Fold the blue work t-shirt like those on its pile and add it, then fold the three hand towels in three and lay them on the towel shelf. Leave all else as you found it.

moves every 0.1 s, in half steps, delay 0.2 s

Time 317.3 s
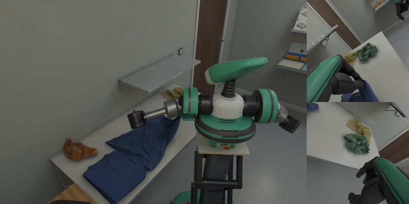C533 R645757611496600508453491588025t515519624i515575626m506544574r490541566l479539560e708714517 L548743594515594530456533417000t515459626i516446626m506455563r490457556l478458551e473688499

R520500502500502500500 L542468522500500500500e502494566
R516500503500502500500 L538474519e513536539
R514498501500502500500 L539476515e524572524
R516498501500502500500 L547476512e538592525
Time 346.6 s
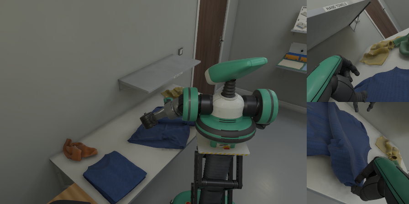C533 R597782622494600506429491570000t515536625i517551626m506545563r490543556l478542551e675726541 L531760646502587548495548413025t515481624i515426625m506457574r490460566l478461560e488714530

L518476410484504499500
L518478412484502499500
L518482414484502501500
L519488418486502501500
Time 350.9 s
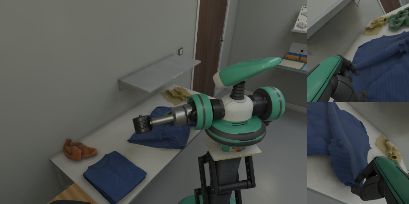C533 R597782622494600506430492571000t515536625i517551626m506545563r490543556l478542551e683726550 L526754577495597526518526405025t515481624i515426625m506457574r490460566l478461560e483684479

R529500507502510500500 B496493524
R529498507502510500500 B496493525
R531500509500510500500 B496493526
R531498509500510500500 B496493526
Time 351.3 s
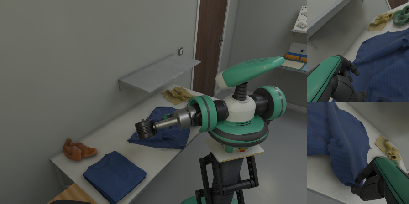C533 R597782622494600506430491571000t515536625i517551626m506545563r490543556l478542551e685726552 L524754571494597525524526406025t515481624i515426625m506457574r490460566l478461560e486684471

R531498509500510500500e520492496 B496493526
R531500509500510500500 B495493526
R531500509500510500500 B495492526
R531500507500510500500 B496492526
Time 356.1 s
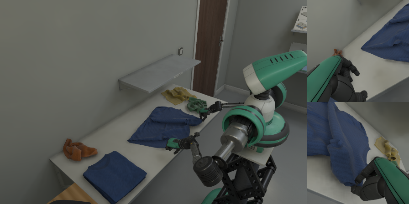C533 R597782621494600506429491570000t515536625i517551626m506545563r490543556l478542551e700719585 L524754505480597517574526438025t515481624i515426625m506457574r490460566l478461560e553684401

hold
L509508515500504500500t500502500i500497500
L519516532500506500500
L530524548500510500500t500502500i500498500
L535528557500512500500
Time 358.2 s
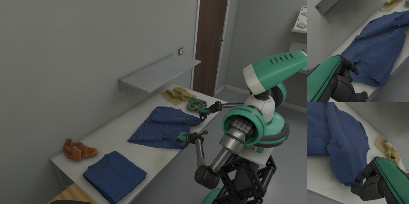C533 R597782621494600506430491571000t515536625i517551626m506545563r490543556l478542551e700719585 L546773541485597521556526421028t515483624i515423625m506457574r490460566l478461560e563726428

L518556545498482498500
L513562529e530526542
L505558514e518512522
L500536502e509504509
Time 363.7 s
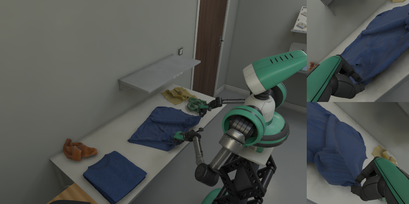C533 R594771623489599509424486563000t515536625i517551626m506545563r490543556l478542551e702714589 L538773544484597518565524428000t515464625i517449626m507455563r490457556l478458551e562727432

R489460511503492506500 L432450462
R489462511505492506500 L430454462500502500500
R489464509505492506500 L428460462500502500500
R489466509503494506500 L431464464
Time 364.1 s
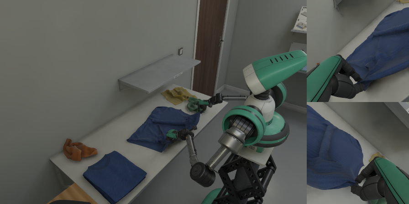C533 R591762625484598511421481558000t515536625i517551626m506545563r490543556l478542551e702711591 L524762536483597519564525427000t515464625i517449626m507455563r490457556l478458551e555716424

R491468509502494504500 L435470468
R491472509502494504500 L439476469500502502500
R493480507502496504500 L448482475
R494484505502496502500 L456484480
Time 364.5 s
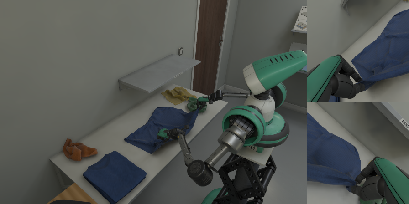C533 R589755627480597513419476554000t515536625i517551626m506545563r490543556l478542551e703708593 L510754529484597519563525427000t515464625i517449626m507455563r490457556l478458551e550707418

R496490502 L475492488
hold
hold
hold
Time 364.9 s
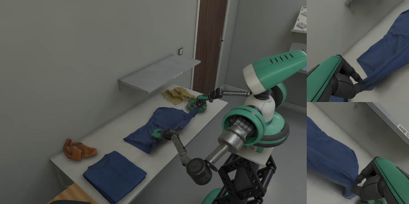C533 R588752628478597514418475551000t515536625i517551626m506545563r490543556l478542551e702706594 L501752525483597519562526426000t515464625i517448626m507455563r490457556l478458551e548702416

hold
hold
hold
L502500500
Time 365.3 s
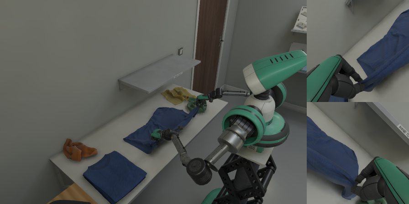C533 R588752629478597514418475551000t515536625i517551626m506545563r490543556l478542551e702707594 L501752525483597519562526426000t515464625i517448626m507455563r490457556l478458551e548702416

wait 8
R494492505502500502500 L488486503504500502500
R487484509502500504500 L477472508506502503500
R481476512503498506500 L465462511507502505500
R477472514503498508500 L459456514507502507500
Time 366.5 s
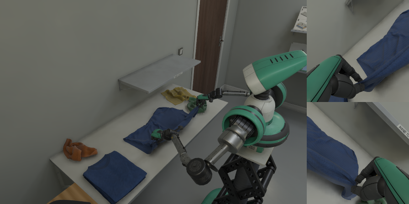C533 R587751629478597514418474551000t515536625i517551626m506545563r490543556l478542551e702707594 L501751525483596520562527426000t515464625i517448626m507455563r490457556l478458551e548702416

R473470516505498508500 L453448518511502509500
R472466519505498508500 L450444523513502509500
R468464521505498510500 L444440523513502509500
R466462523507498509500 L442436525513502511500
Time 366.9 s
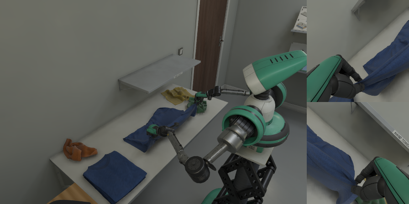C533 R582746632473595516419469549000t515536625i517551626m506545563r490543556l478542551e699707595 L492742529478594526560534427000t515464625i517448626m507455563r490457556l478458551e546700418

R464462523507498509500 L440434529513502511500
R462462525507498509500 L439436534513502511500e479494536
R460464526505498512500 L437434534513500513500e479494540
R460466526507500511500 L439436536515500513500e480496544
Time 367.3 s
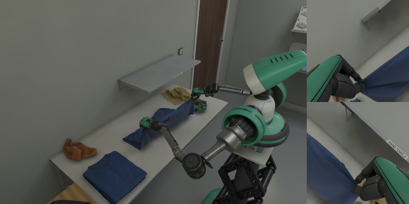C533 R575738637467592519420462546000t515536625i517551626m506545563r490543556l478542551e693709597 L480729534473590535556544430000t515464625i517448626m507455563r490457556l478458551e543700423

R460466526507500511500 L441438537515500513500
R460468526507500511500 L441440535515500513500
R462468525507500511500 L443442535515498513500
R466474525507500509500 L447446535515498513500
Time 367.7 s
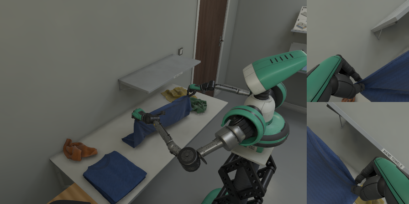C533 R566731642460589523423454544000t515536625i517551626m506545563r490543556l478542551e686710598 L467716542466583544551555434000t515464625i517448626m507455563r490457556l478458551e538699433

R468476521505500510500 L453454532513500511500
R470478519505500510500 L458458528511500509500
R475482516505500508500 L464464523509500507500
R481486514503500506500 L472472519509500507500
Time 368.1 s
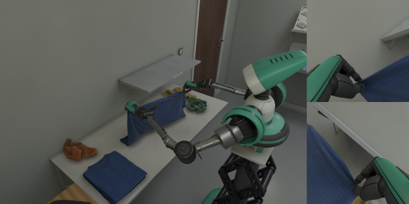C533 R558725647454585527426447542000t515536625i517551626m506545563r490543556l478542551e678711598 L456704550460576552546566440000t515464625i517448626m507455563r490457556l478458551e535697443

R491490509502500504500 L483482510
hold
hold
hold
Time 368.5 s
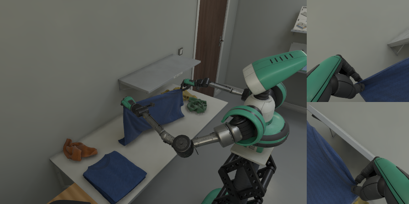C533 R554722650450582528429443541000t515536625i517551626m506545563r490543556l478542551e674711599 L450698555457571556543571444000t515464625i517448626m507455563r490457556l478458551e534694449

hold
R500500500
hold
hold
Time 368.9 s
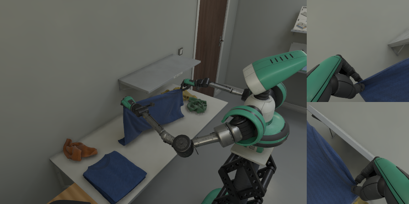C533 R554722650450582529429442540000t515536625i517551626m506545563r490543556l478542551e674711599 L450698555456571556543571444000t515464625i517448626m507455563r490457556l478458551e534694449

hold
hold
hold
hold
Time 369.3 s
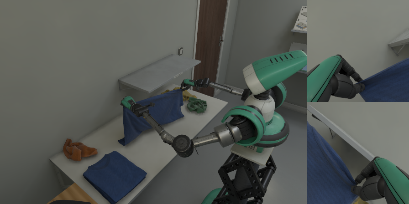C533 R554722650450582529429443540000t515536625i517551626m506545563r490543556l478542551e674711598 L450698555456571556543571444000t515464625i517448626m507455563r490457556l478458551e534694449

hold
hold
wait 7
R508508495500500498500 L509510491498498498500
R515518491498502496500 L519524482496498496500
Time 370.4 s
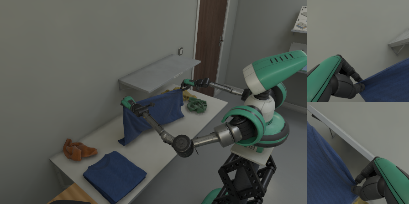C533 R554722650450582529429443540000t515536625i517551626m506545563r490543556l478542551e674711598 L450698555456571556543571444000t515464625i517448626m507455563r490457556l478458551e534694449

R523528486497502494500 L526534474494498497500
R524530482497502494500 L529538469493500495500
R528538479495502494500 L535546465491500493500
R530540479495502492500 L539552462491498493500
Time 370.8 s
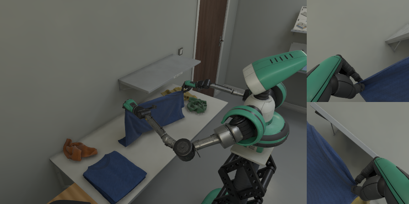C533 R557726648453584528428445542000t515536625i517551626m506545563r490543556l478542551e676712598 L454704551457573553546568442000t515464625i517448626m507455563r490457556l478458551e535697445

R534544477495502492500 L543558460491498493500
R536548475495502490500e536502493 L544560458489498493500
R538550473495502490500 L546562456489498491500
R540552470495502490500 L550566453489498491500
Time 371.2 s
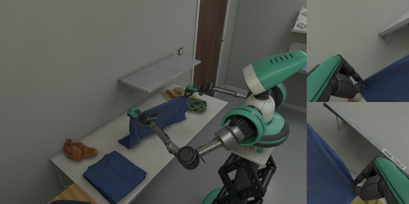C533 R564735643457587525426450545000t515536625i517551626m506545563r490543556l478542551e682714595 L462715543461579548550562439000t515464625i517448626m507455563r490457556l478458551e539701436

R539552468493502491500 L552568453487498489500
R539554468493502489500 L552568453487498489500
R539552468493502489500 L552566455487498487500
R539552468493502487500 L550568455485498487500
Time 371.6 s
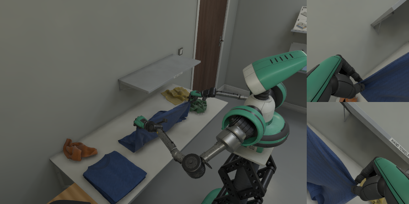C533 R572746637464591522423458548000t515536625i517551626m506545563r490543556l478542551e690715593 L473729533466585541555553435000t515464625i517448626m507455563r490457556l478458551e544704426

R538550471493502487500 L548564456485498487500
R536548471493502489500 L548562458485498487500e513482465
R536546471493502489500 L547558460485498487500e511482469
R534542473493502489500 L543556462487498489500
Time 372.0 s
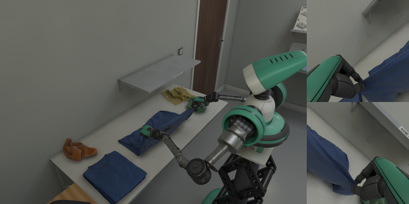C533 R580758630472594518421467551000t515536625i517551626m506545563r490543556l478542551e695716590 L483743524472591532560542432000t515464625i517448626m507455563r490457556l478458551e548703417

R530538475493500491500 L539550464489498489500
R526534478493500493500 L535544469489500491500
R524528482495502492500 L530538475491500493500
R519522486497502494500 L524530480493500495500
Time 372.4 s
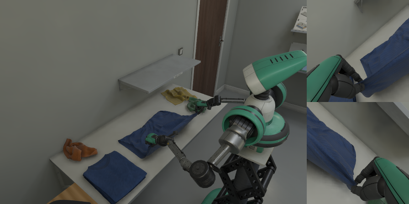C533 R587766624479597514419475553000t515536625i517551626m506545563r490543556l478542551e699716588 L492754516479595524564531430000t515464625i517449626m507455563r490457556l478458551e551701412

R511512491498500496500 L515516487496500496500
hold
L500500500
R500500502
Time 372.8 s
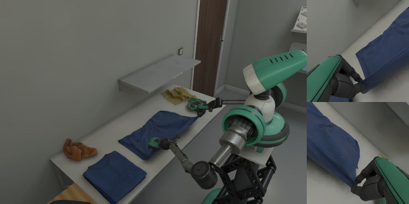C533 R590770621482598512419479554000t515536625i517551626m506545563r490543556l478542551e702716587 L496759513482596520564527428000t515464625i517449626m507455563r490457556l478458551e552700409

hold
hold
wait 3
R504506498498500496500 L504506496496500496500
R506514495495500492500 L507512493491500493500
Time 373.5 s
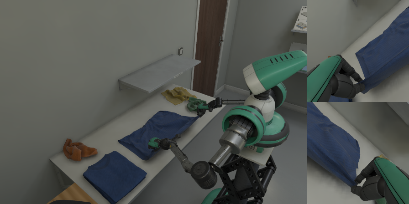C533 R590770622483598511419479554000t515536625i517551626m506545563r490543556l478542551e702716587 L496759513482596520564526428000t515464625i517449626m507455563r490457556l478458551e552700409

R506520495493500489500 L505518493489500489500
R504522498491500487500 L504522496487500487500
R502524500491500485500 L500528500485500487500
R498520502488500483500 L496532504483500485500
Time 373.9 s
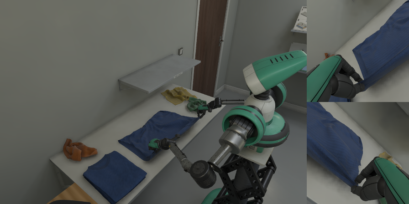C533 R591774620490599507417488555000t515536625i517551626m506545563r490543556l478542551e699717588 L497763512489599512566516427000t515464625i517449626m507455563r490457556l478458551e551700411

R491520509488500481500 L483536514480500484500
R481518518488500481500 L472540523480500484500
R472518525488500481500 L461544534480500484500
R468516527486500481500 L455544538480500484500
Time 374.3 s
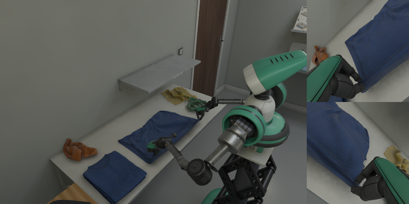C533 R590778621501600500417501555000t515536625i517551626m506545563r490543556l478542551e694717589 L496770513499600501567501426000t515464625i517449626m507455563r490457556l478458551e549704417

R470516525486500481500 L455542538482500483500
R474518522488500483500 L457542534483500485500
R478520520491500485500 L460540530485500487500
R480518518491500485500 L464536527487500489500
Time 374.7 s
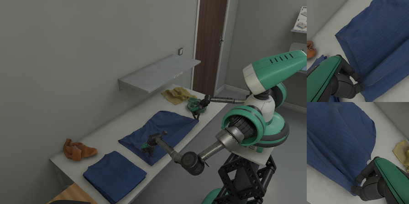C533 R584782626514598490418517554000t515536625i517551626m506545563r490543556l478542551e680719592 L488779520512599488566483427000t515464625i517449626m507455563r490457556l478458551e545711436

R483514516493500487500 L470532523487498493500
R485512511493500491500 L476526518490498495500
R493506507497500494500 L485516509
R498502502
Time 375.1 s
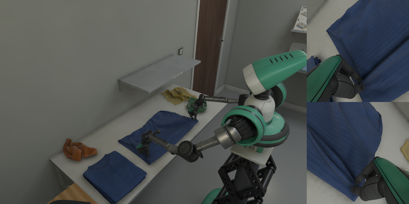C533 R581786629524596484420529553000t515536625i517551626m506545563r490543556l478542551e667719592 L481786526520596478564471429000t515464625i517449626m507455563r490457556l478458551e543711457

hold
L502498496500500500500
hold
hold
